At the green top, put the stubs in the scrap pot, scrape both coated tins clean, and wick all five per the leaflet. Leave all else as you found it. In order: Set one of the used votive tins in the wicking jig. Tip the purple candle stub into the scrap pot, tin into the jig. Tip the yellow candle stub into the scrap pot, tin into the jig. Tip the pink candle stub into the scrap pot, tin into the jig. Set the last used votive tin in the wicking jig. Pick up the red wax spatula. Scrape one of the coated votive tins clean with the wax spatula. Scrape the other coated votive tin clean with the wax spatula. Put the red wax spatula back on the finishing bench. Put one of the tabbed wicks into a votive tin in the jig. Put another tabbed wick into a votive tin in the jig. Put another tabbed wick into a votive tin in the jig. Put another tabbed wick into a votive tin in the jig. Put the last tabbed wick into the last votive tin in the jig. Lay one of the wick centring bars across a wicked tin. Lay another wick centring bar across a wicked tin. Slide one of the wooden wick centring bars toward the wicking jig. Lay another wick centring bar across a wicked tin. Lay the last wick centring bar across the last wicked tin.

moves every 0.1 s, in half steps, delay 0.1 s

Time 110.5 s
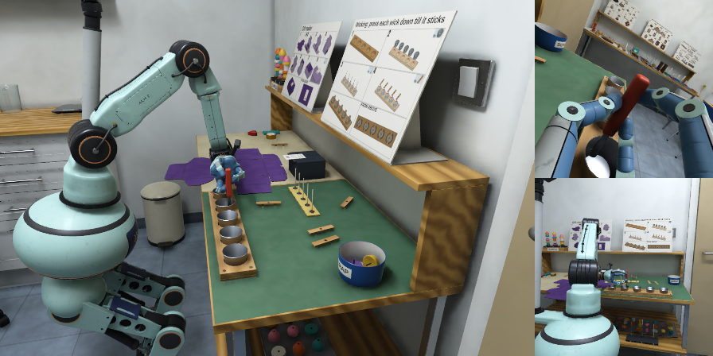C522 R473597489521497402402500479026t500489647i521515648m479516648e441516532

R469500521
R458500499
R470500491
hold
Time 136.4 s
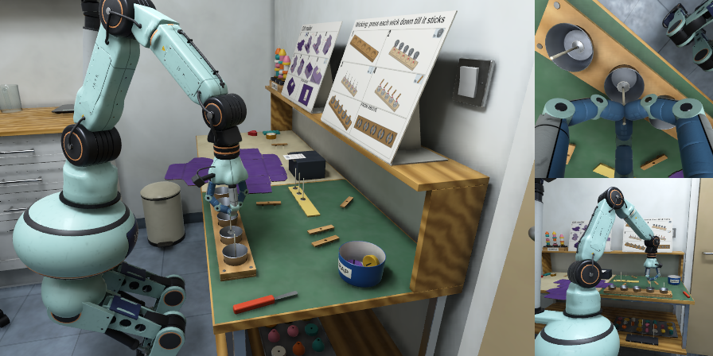C522 R477602444500600500466500594000t500492632i507504632m493504632e419488483

R502528499502500499500
R500516500
R500506500
R500502500
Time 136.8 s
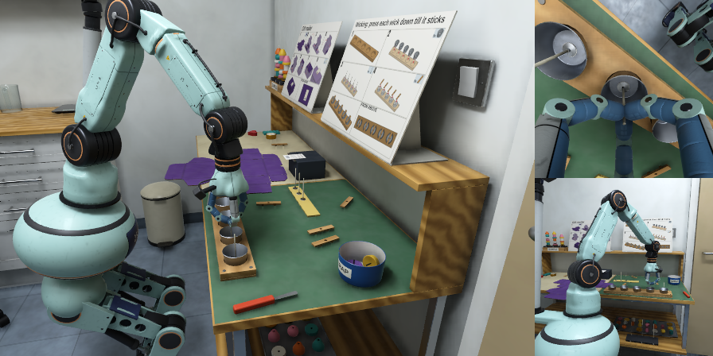C522 R477609444500600501466499594000t500492632i507504632m493504632e422491481

hold
R500502500
hold
R500502500
hold
R500502500
hold
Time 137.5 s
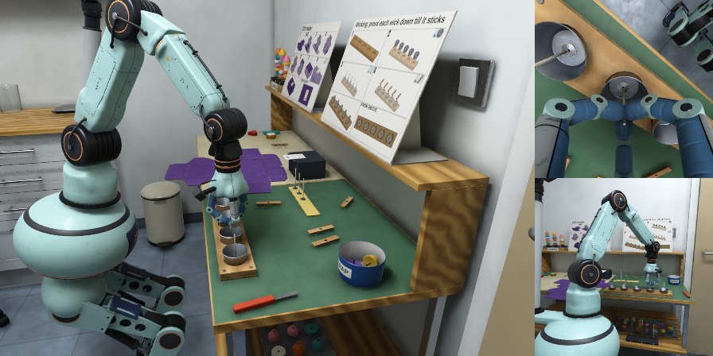C522 R477609444500600501466499594000t500492632i507504632m493504632e422491481

hold
R500496500
R500492500
R500492500
hold
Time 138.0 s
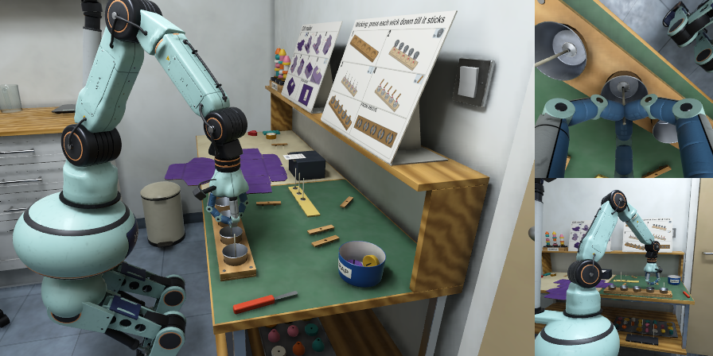C522 R477608444500600501466499594000t500492632i507504632m493504632e422491481

hold
hold
R500496500
R500492500
R500486500
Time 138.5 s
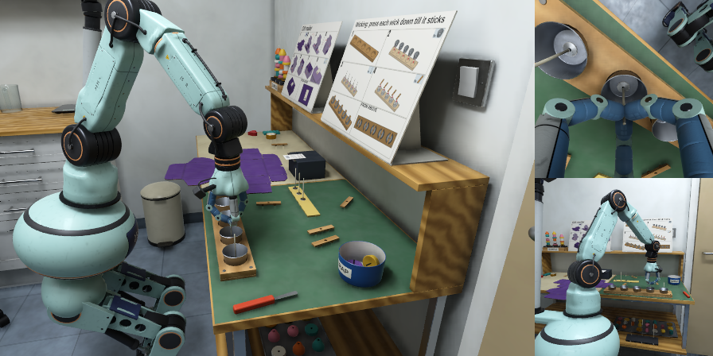C522 R477608444500600501466499594000t500492632i507504632m493504632e421490482

R500482500
R500484500
R500488500
hold
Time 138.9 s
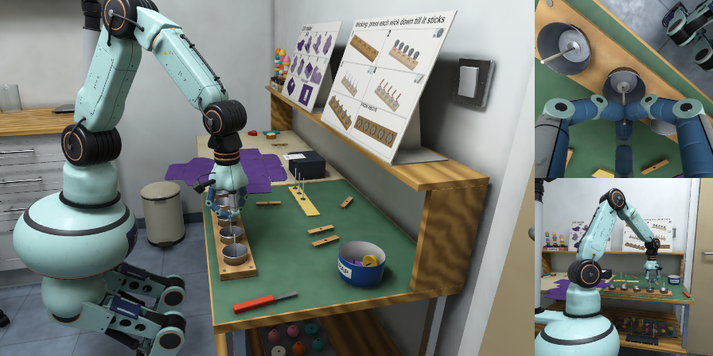C522 R477604444500600501466499594000t500492632i507504632m493504632e420489483

hold
hold
R500508500
R500516500
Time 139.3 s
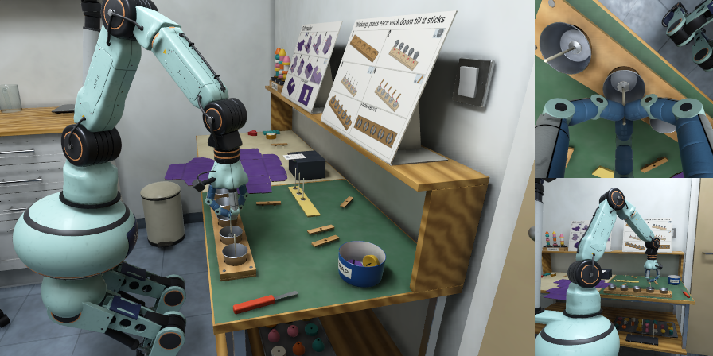C522 R477604444500600501466499594000t500492632i507504632m493504632e419489483

R500522500
R498524501498500501500
R500516500
R500508500
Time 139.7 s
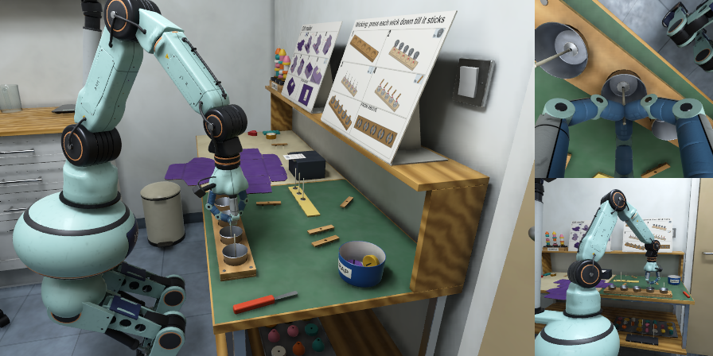C522 R477608444499600501466499594000t500492632i507504632m493504632e421490482

hold
hold
R500500500
R500502500
hold
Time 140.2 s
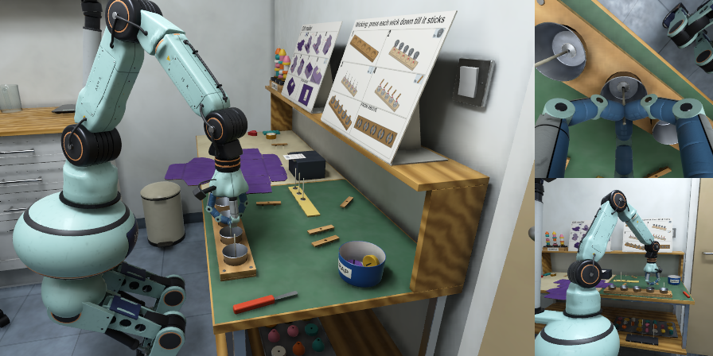C522 R477609444499600500466499594000t500492632i507504632m493504632e422491482

hold
R500502500
hold
R500502500
hold
hold
R500502500
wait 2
R500496500
R500492500
R500494500
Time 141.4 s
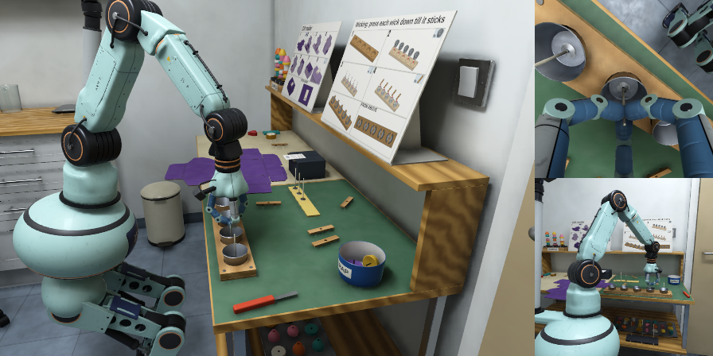C522 R477609444499600500466499594000t500492632i507504632m493504632e422491481

hold
hold
Ri498499499
Ri499500500m501500500
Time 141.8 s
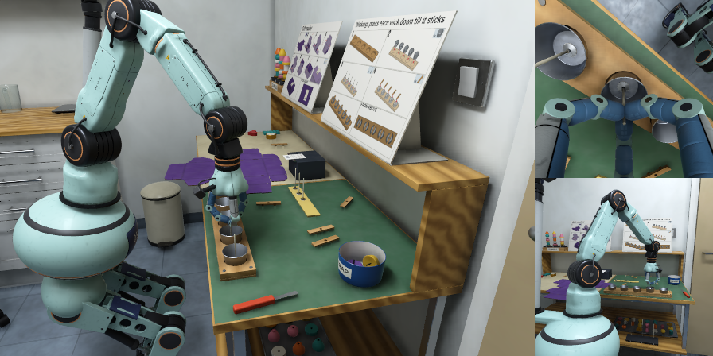C522 R477608444499600500466499594000t500492632i507504632m493504632e422490482

Rt500499500i501501500m499501500
Rt500496500i503502500m497502500
Rt500494500i505503500m495503500
Rt500486500i512506500m488506500
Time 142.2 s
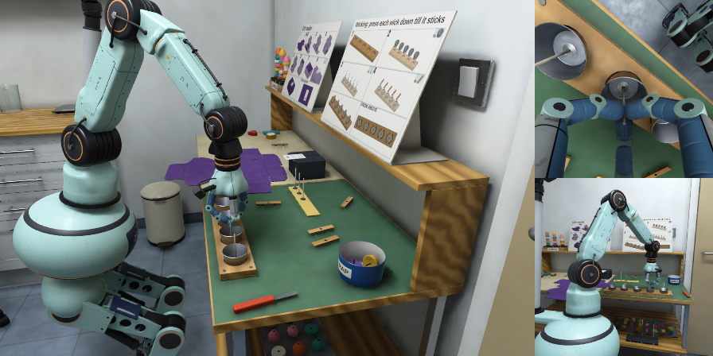C522 R477608444499600500466499594004t500490632i508505633m491505632e422490482

Rm490505500
Rt500492500
Ri503502500
hold
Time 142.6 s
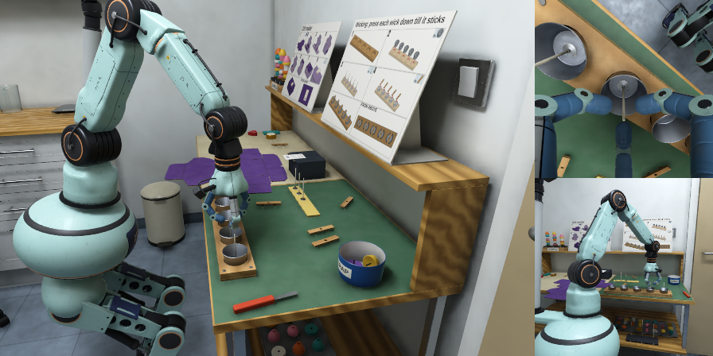C522 R477608444499600500466499594027t500478632i519511633m481511632e422490482

hold
R500498500
R500494500
R500480500
R504466502
R514462517500498500500
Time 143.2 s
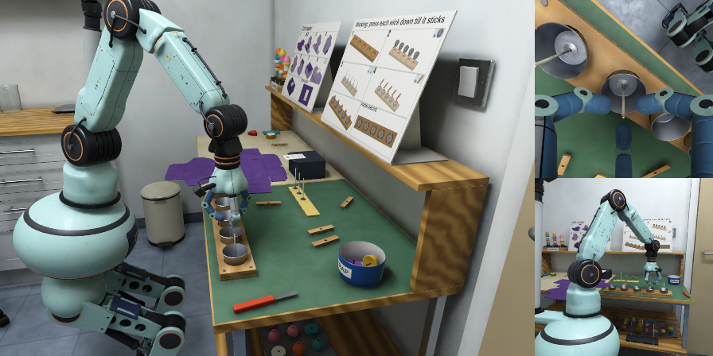C522 R477606444499600500466499594028t500478632i519511633m481511632e421490482

R528466537500496500500
R546480560500492500500
R562496576500490500500
R569504586500490500500
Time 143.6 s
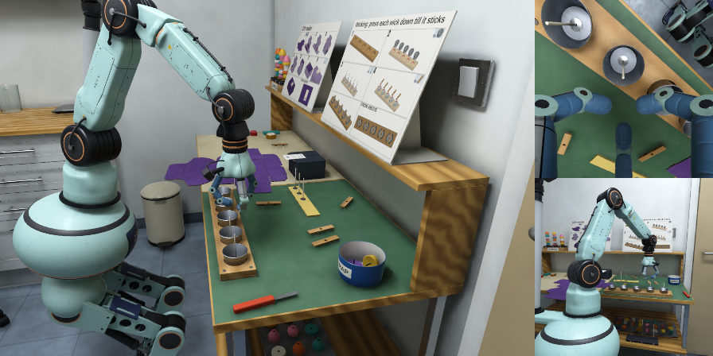C522 R483599452500600500463500593028t500478632i519511633m481511632e419489486

R571504590502490499500
R568504589502490499500
R570506588502490499500
R571506590502490499500
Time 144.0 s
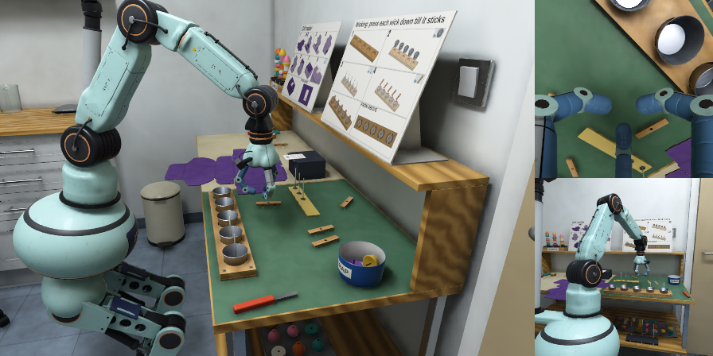C522 R498600471499600500456500590028t500478632i519511633m481511632e426492490

R570506588502490499500
R570504588502490499500
R570504588502490499500
R569506586501490497500
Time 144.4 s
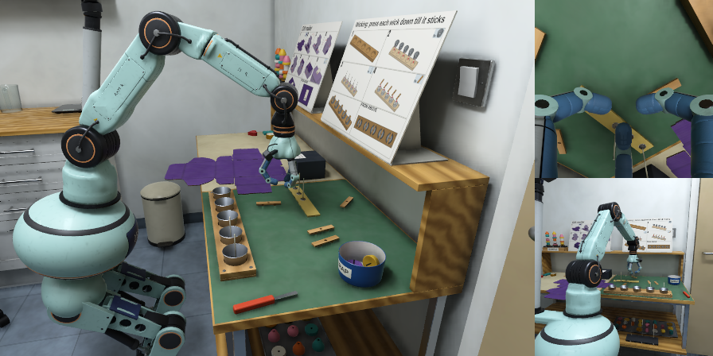C522 R514601490499600500450500586028t500478632i519511633m481511632e436500496

R563506581501490497500
R547504562502492499500
R532502539502496499500
R515502519
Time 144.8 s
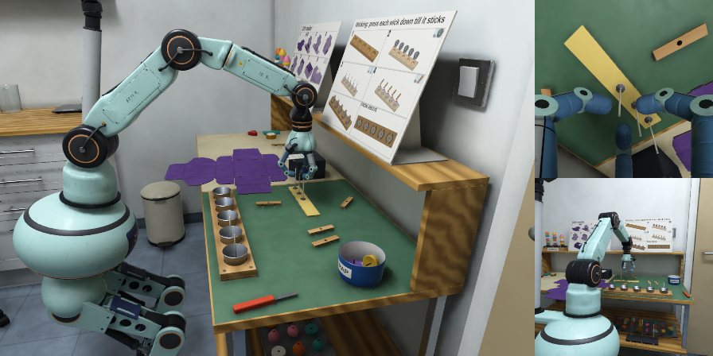C522 R527602507499600500444500583028t500478632i519511633m481511632e445509502

R505500507
hold
hold
R500516500500498500500t500505500i496498500m504498500
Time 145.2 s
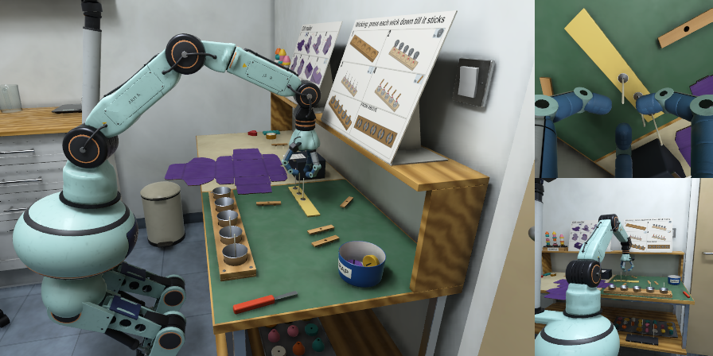C522 R529602510500600500443500582028t500478632i519511633m481511632e447511503

R502530499
R502536499t500505500i496497500m504498500
R500530500t500504500i496497500m504498500
R499520498i496497500m504498500
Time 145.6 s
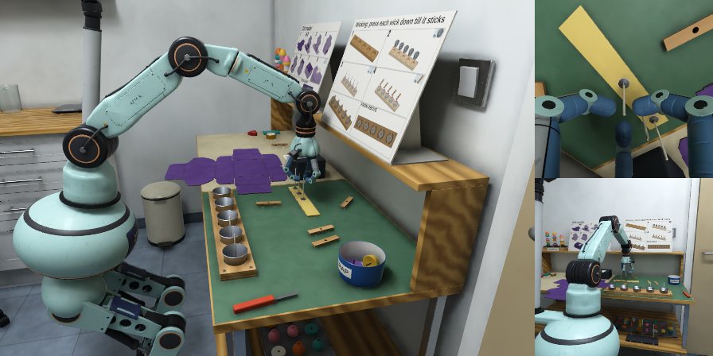C522 R529608509500600500443500582019t500483632i515509633m484509632e448513503

Rt500503500i496498500m504498500
R500500500t500504500i495498500m504498500
Rt500504500i496498500m504498500
Rt500504500m504498500
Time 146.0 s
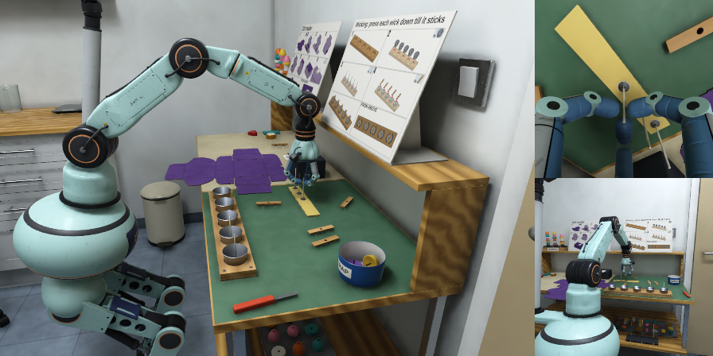C522 R529610509500600500443500582010t500487632i511506633m489507633e449514503

Rt500501500i498499499m502499499
Rt500504500i496498500m504498500
Rt500504500i496497500m504497500
Rt500505500i496498500
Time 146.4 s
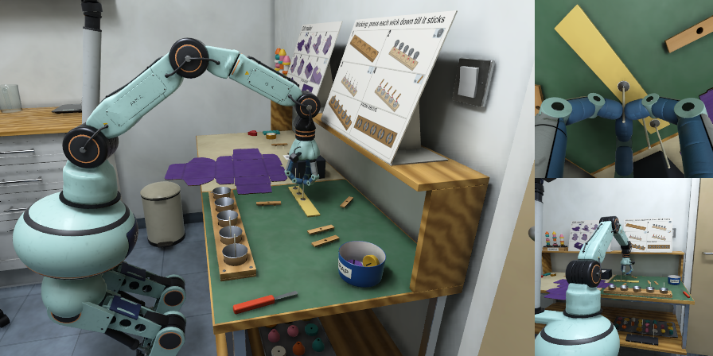C522 R529610509500600500443500582002t500490632i508505633m492505632e449514503

Rt500500499i499499499m500500499
Rt500501498i497499497m502499497
R500502500
Rt500501499i498499498m502499498
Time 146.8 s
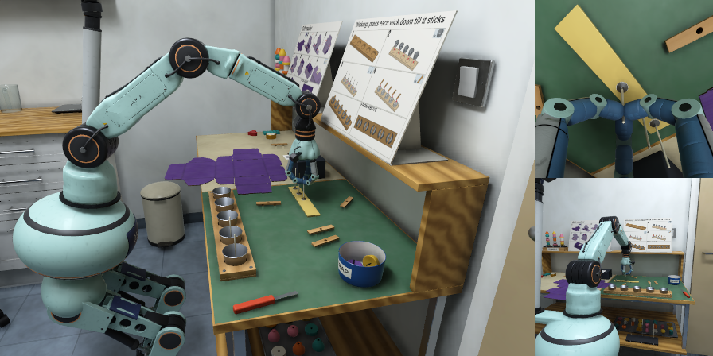C522 R529610509500600500443500582000t500491632i506504633m493504632e449514503

hold
hold
R500488500
R496476498
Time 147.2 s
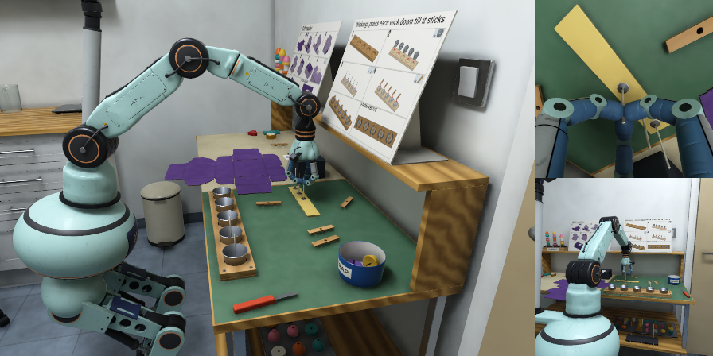C522 R529610509500600500443500582000t500491632i506504632m493504632e449514503

R484464487
R465458473
R442466455
R422482439
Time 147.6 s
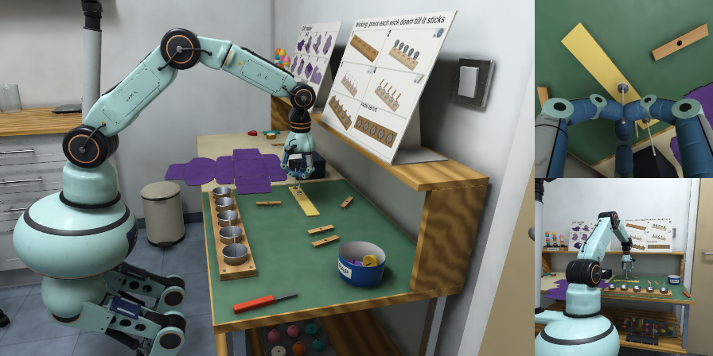C522 R524602505500600500443500582000t500491632i506504632m493504632e444508502

R412494432
R410498428
R410498428
R408496430
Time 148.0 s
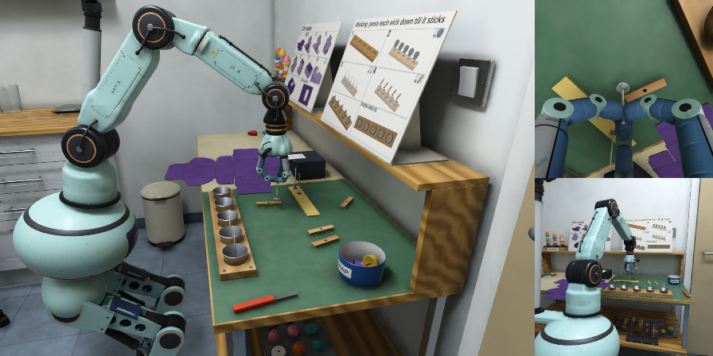C522 R505601490501600500443500582000t500491632i506504632m493504632e431495497

R408494430
R408492430
R412492432
R417492435
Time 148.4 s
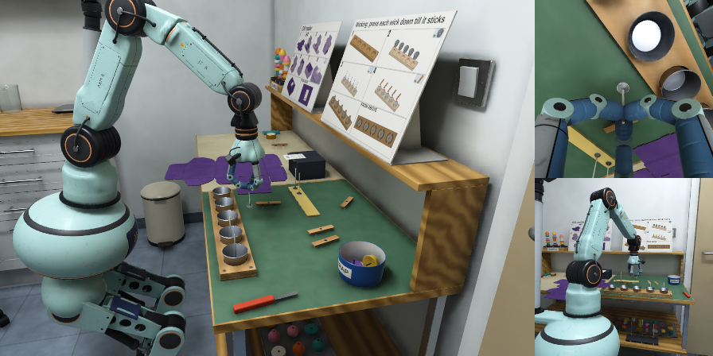C522 R485599475501600500443500582000t500491632i506504632m493504632e417487494

R437494451
R459496468
R482500484
R494500495
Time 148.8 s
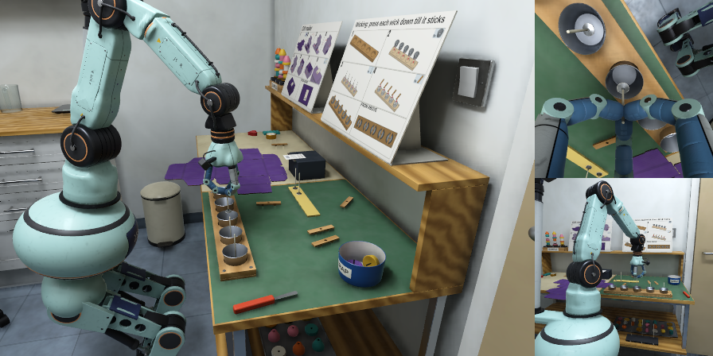C522 R472598466501600500443500582000t500491632i506504632m493504632e408483493

hold
hold
R502508503497500502500i499498499m501499500
R502520503
R502534503497500502500
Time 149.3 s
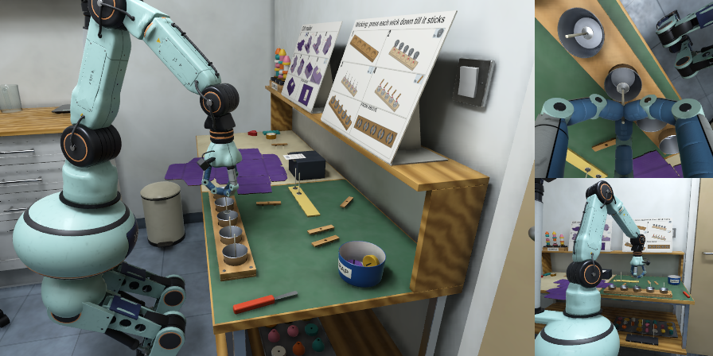C522 R472599466499600499442500582000t500491632i506504632m493504632e409483493

R501540502497500502500
R501536502
R501528502
R500518500
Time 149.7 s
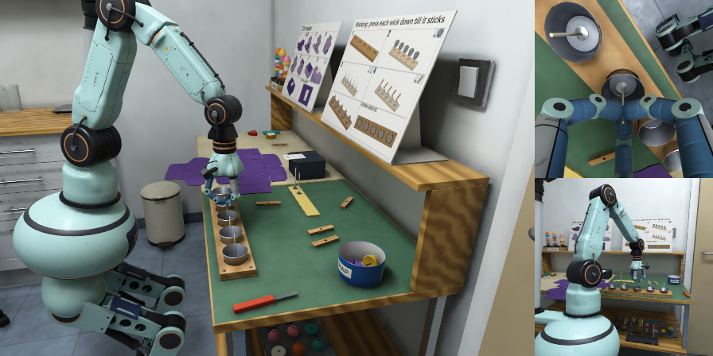C522 R472606466498600497442501582000t500491632i507503632m493504632e414485492

hold
R500502500
R500502500
hold
R500502500
hold
